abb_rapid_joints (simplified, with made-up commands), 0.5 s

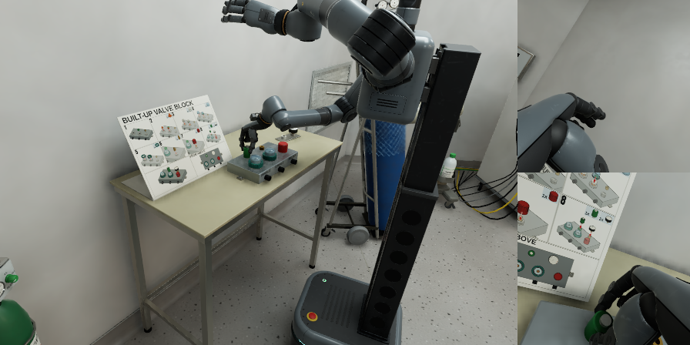R joints 23 13 -53 93 -8 -86 95, 543 3 932, 5 20 -98, 85 -53 -6, 12, tips 15 25 123, 25 62 124, 6 45 63, -14 42 56. L joints -31 103 62 142 -142 50 -32, 494 166 1438, 74 -64 -21, -67 -67 -32, 96, tips 17 13 122, 29 -106 123, 6 -107 125, -18 -107 121. Torso joints 801. Base. Camera 31 1163 1493, 32 -82 -47, -92 -39 5
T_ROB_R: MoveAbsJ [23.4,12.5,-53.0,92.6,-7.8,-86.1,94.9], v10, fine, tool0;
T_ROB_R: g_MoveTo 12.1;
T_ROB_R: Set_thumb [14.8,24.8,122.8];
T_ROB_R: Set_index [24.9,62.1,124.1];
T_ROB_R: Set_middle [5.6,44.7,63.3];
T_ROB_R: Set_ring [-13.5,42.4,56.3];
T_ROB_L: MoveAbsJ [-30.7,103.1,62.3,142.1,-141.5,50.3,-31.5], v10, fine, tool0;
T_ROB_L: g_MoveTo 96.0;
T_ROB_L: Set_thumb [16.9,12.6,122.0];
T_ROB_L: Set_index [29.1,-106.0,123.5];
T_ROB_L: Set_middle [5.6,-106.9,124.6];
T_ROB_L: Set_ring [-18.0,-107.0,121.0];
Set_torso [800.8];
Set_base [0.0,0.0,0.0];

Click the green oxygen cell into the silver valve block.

T_ROB_R: MoveAbsJ [23.3,12.7,-52.9,93.4,-7.9,-86.7,94.5], v10, fine, tool0;
T_ROB_R: g_MoveTo 13.8;
T_ROB_R: Set_thumb [14.6,23.8,122.8];
T_ROB_R: Set_index [24.9,63.3,124.3];
T_ROB_R: Set_middle [5.6,44.8,63.3];
T_ROB_R: Set_ring [-13.4,42.4,56.2];
T_ROB_L: MoveAbsJ [-30.6,103.1,62.4,142.2,-141.5,50.4,-31.5], v10, fine, tool0;
